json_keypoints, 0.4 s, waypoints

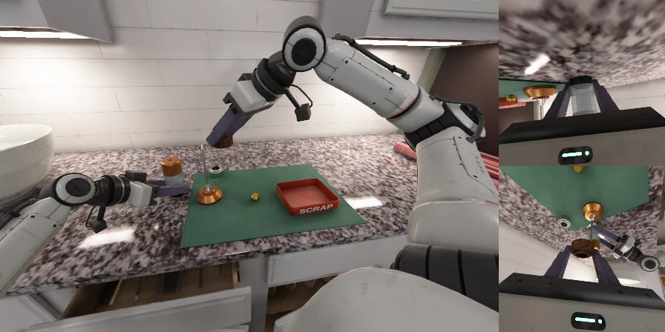R 484 -324 199, 69 15 -71, -21 98 0, 54. L 619 -238 20, 25 -83 -50, 96 29 0, 52. Base. Head -46 29. Camera 133 -65 350, 61 -63 -48, -72 -70 0
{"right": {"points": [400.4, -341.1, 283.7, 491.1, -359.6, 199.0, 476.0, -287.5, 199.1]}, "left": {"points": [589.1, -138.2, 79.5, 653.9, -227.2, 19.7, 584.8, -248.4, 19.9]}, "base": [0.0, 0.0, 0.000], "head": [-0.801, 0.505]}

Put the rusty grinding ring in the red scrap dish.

{"right": {"points": [286.7, -433.4, 222.9, 374.0, -455.3, 137.9, 368.1, -394.6, 138.1]}, "left": {"points": [589.2, -138.2, 77.7, 648.2, -228.9, 17.7, 590.5, -246.6, 18.1]}}
